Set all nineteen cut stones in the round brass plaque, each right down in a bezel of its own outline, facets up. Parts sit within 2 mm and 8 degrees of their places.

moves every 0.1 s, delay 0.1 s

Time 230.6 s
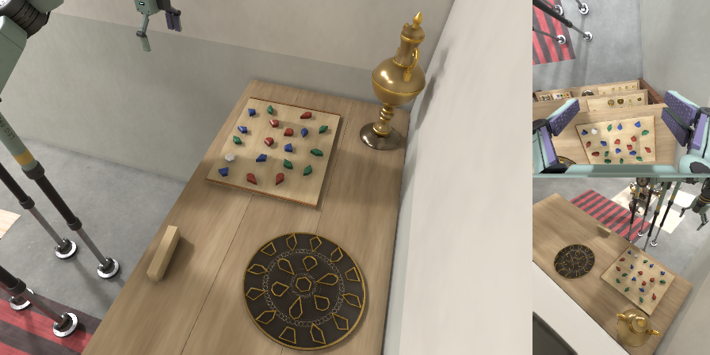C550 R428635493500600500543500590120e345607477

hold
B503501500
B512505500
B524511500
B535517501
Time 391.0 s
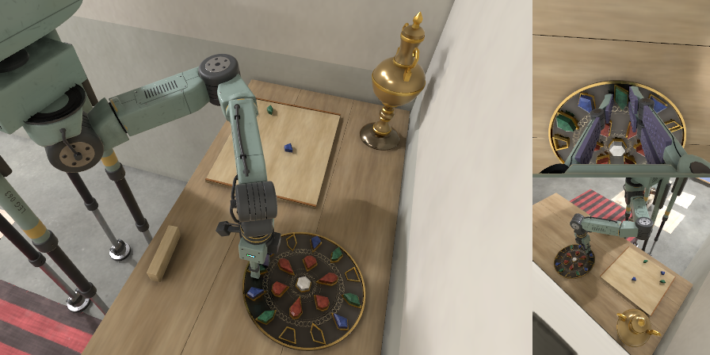C550 R500691345500600500526500597025e477627432

R500484501500500500504
R499483506500501500500
R498484514500503500500
R495486526500506500500
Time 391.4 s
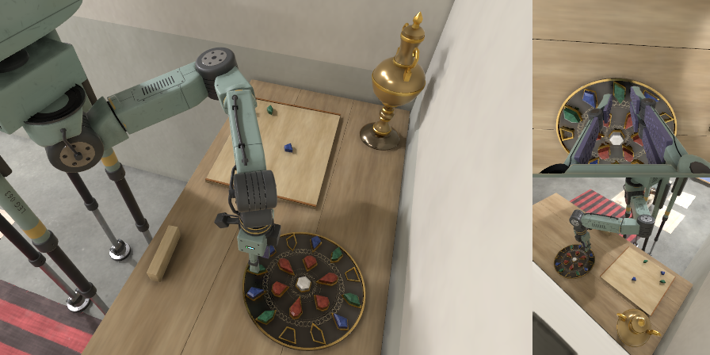C550 R499684347500600500527500596029e476623433

R493488537500508500500
R492492548500511501500e473499539
R491495555500513501500e466501544
R490498559501513500500e461505545
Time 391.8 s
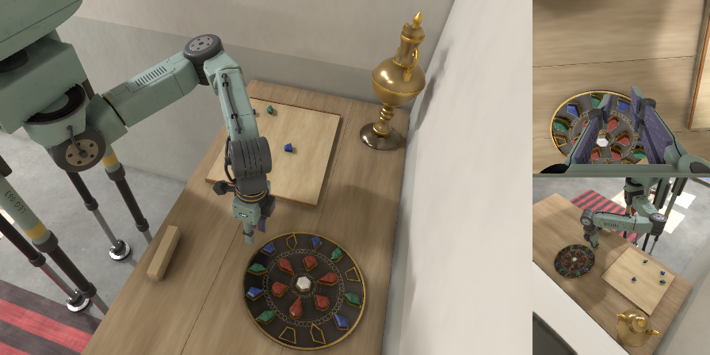C550 R497680364500600499540500592029e467622446

R490499562501514500500e456510545
R490500561500514501500e454510539
R489500563500514501500e449509537
R489500563501514501500
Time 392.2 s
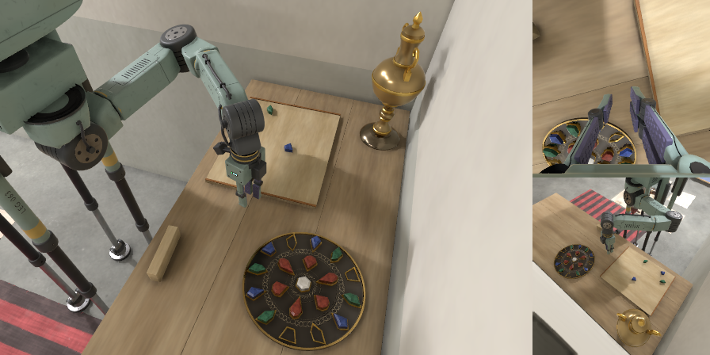C550 R492679390500600499558500582029e449626465

R489501562501514500500
R490501562501514500500
R490500561501514501500e451510518
R490501562501514501500e451506514
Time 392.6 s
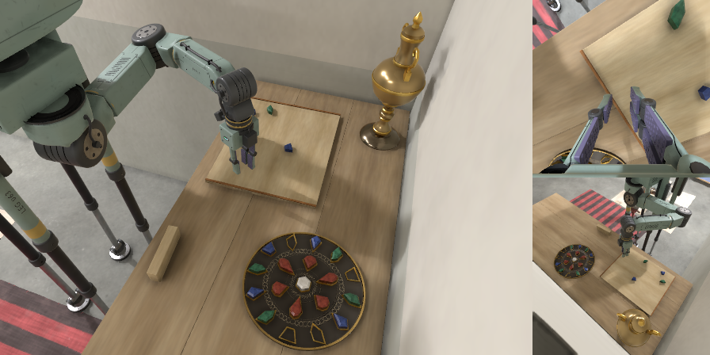C550 R487679416501600499573500568029e426631478

R490503561501514500500e451497510
R491506555501513500500e457491506
R493508547501511500500e468496503
R495509534500508500500e478505502
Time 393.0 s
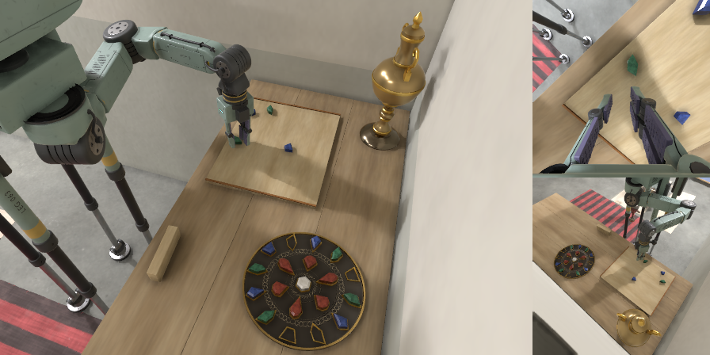C550 R483681441500600500585500553029e405631483

R496510525500506500500
R497510515
R499509507501501500500
R500506502
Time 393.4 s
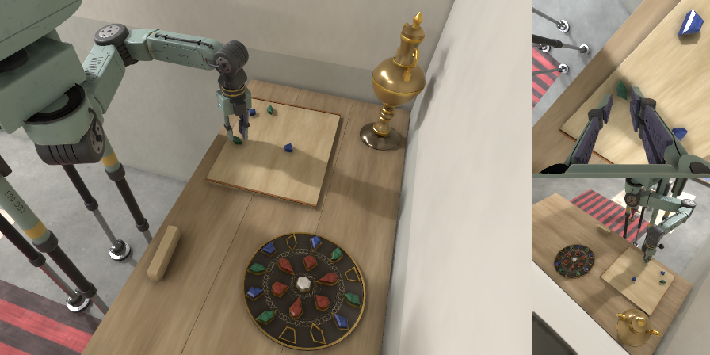C550 R482685450500600499589500546029e398634483

R500504500
R500502500
hold
hold
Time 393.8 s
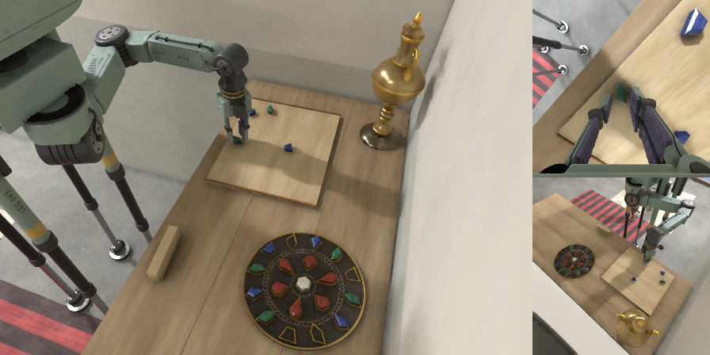C550 R482687450500600500589500546029e398635483

R501503499500501500500
R501506499
R500508499
R500507500
R500505500
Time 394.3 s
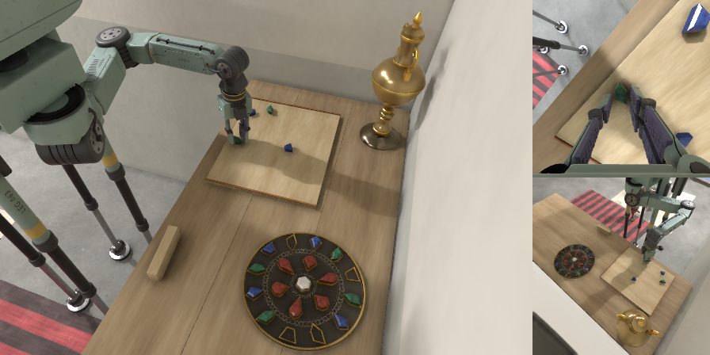C550 R482689450500600500589500545029e398636483

R500503500
hold
hold
R500500501500500500471
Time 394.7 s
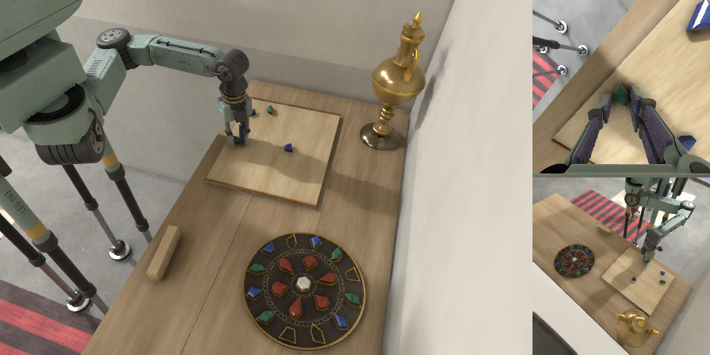C550 R482690450500600500589500545029e398637483

hold
R500500500
hold
hold
hold
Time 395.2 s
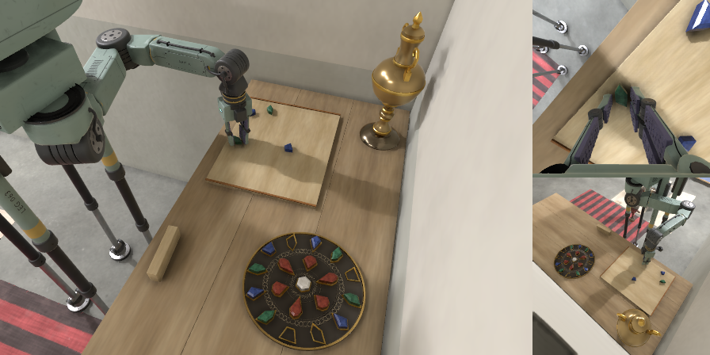C550 R482690450500600500589500545029e398637483

hold
hold
hold
hold
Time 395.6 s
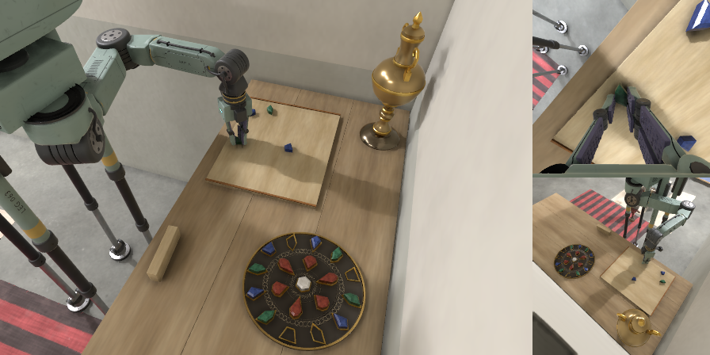C550 R482690450500600500589500545018e398637483

hold
hold
R500496500
R500492500
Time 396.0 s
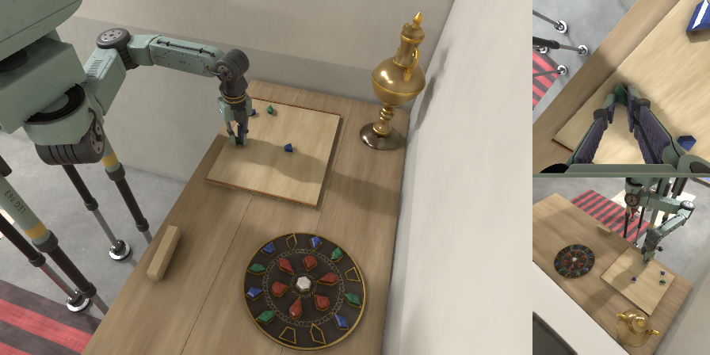C550 R482690450500600500589500545017e398637483

R500487500
R500484499e503489499
R502484494e506488499
R505487486500501500500e511490499
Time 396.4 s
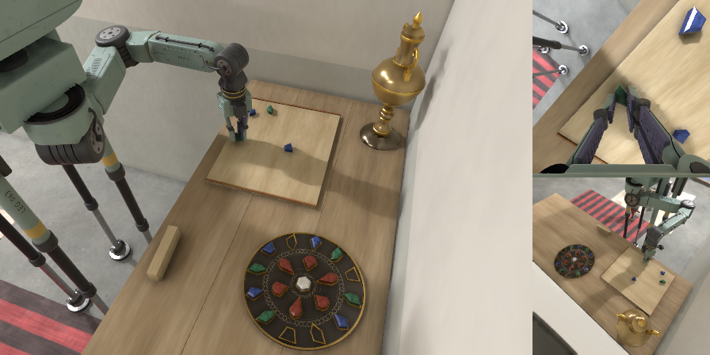C550 R482685450500600500589500545017e398635483

R509489475
R512491465500502500500
R516494453500503500500
R519497446500503500500e546491491
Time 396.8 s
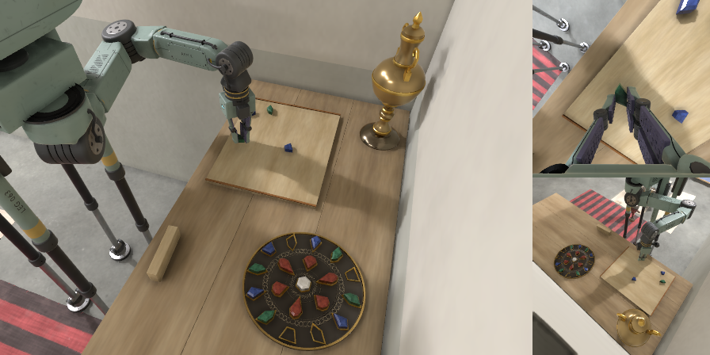C550 R485680440500600500590500544017e406631482

R521498440500503500500e553490486
R521499439499503500500e554492482
R521500440499503500500
R521500439499503500500
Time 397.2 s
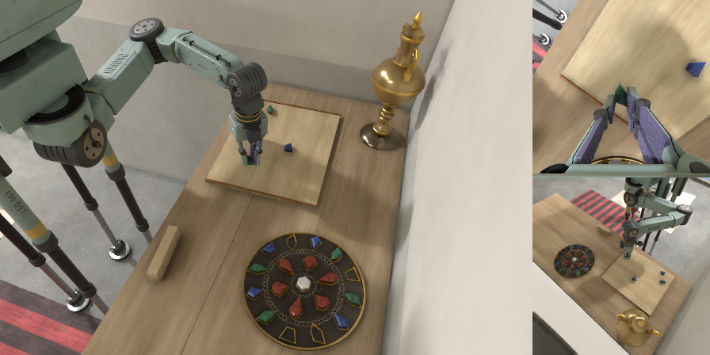C550 R494679416500600501592500540017e428627477

R521500439500504499500
R521500439500504499500e551494464
R521500439499503499500e548492459
R522500439499503499500
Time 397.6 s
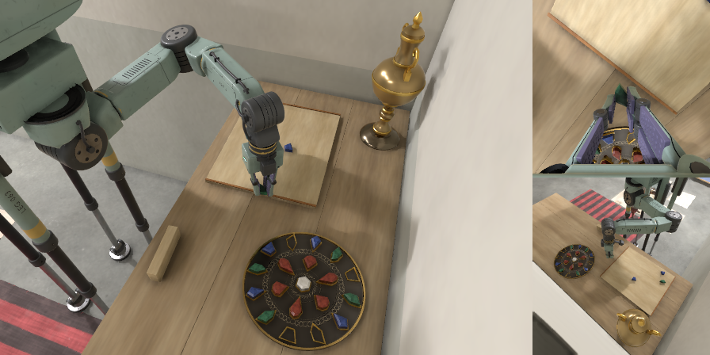C550 R503679390499600501594500535017e452625463

R522499438499503499500
R521500440500503499500
R521500440499503499500e534499448
R522500439499503499500e530497445
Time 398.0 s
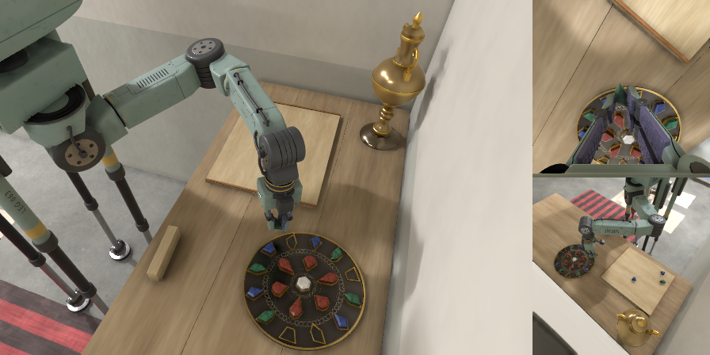C550 R512679363499600501595500530017e470624443

R522500438499504499500e526498443
R521500441500504499500
R522501440499503499500
R522503440499503499500
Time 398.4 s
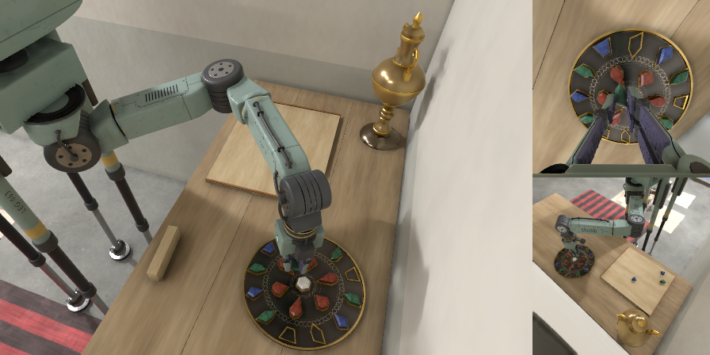C550 R521679337499600501597501525017e482624418

R520506446499503499500
R516508456500502499500e503504452
R513509467500502499500e500503463
R510510477
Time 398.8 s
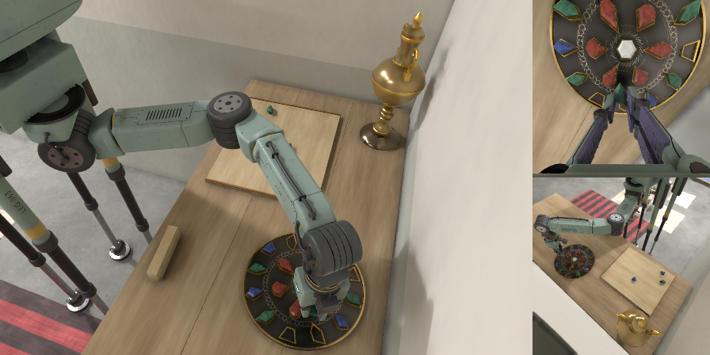C550 R529682314499600501598501522017e486626393

R507511486499501499500
R504510494
R502507499
R501504500
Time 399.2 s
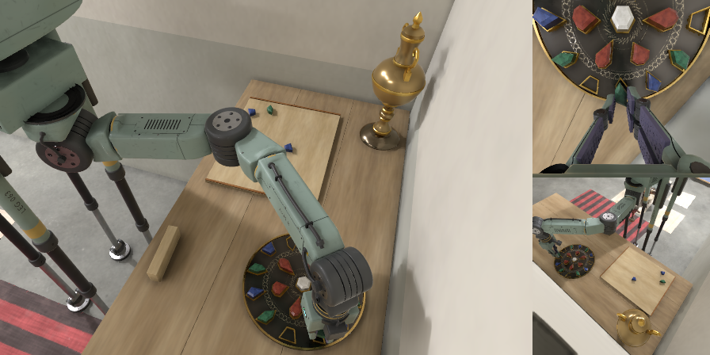C550 R531686307500600500598500520017e486629385

hold
hold
R500500501
hold
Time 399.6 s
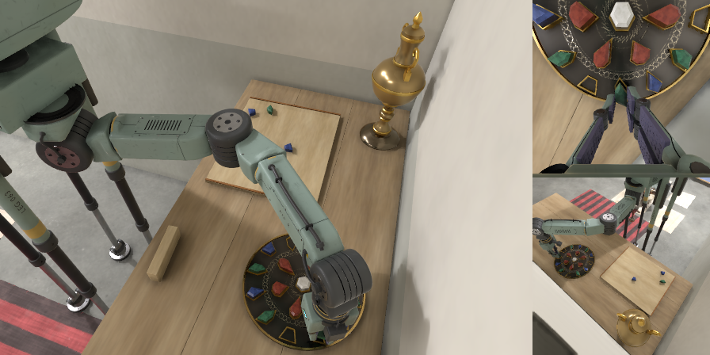C550 R532687307500600500598500520017e486629385

hold
R500502500500499500500
R500504500
R500505501
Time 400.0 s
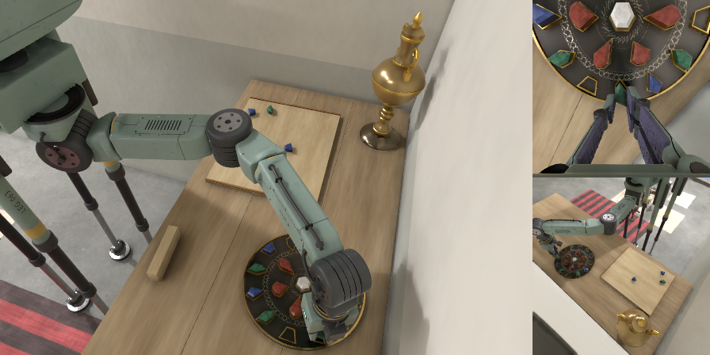C550 R532687307500600500598500521017e486629385

R500505501
R500506500
R500506500
R500505500
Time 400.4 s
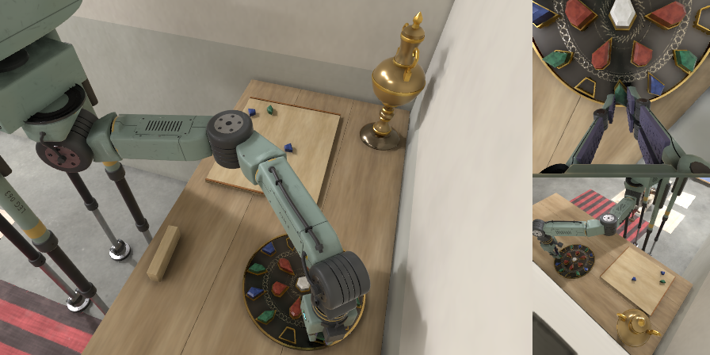C550 R532690307500600500598500521017e486631385

R500504500
R500504500
R500503500
hold
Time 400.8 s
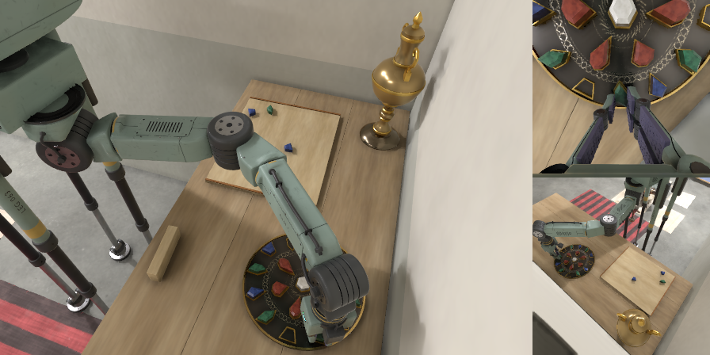C550 R532691307500600500598500521017e486632385

hold
R500498500
R500494500
R500493500
R500495500
hold
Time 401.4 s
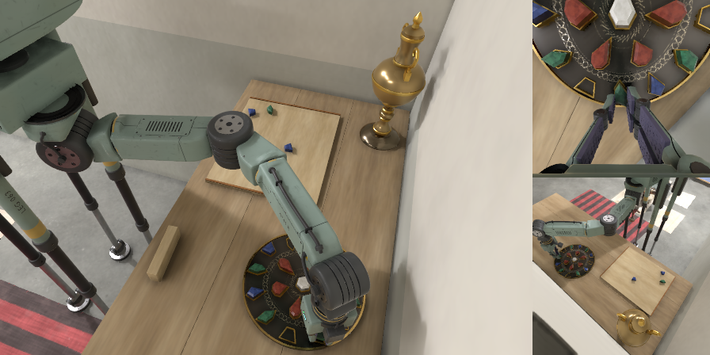C550 R532689307500600500598500521017e486631385

hold
hold
R500501500
R501503499500499500500
R501505498
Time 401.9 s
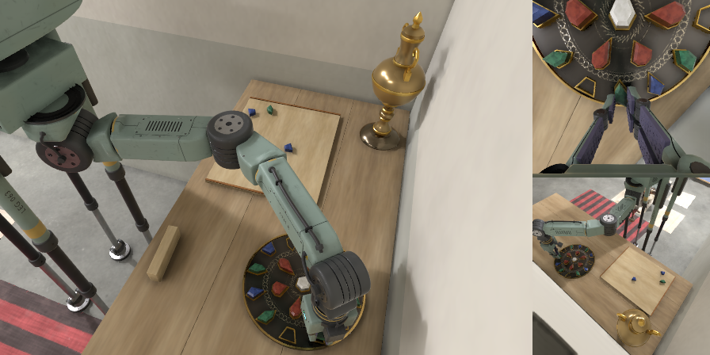C550 R532689307500600500598500521017e486631385

R501506499
R500505500e500499500
R500503500
R500502500
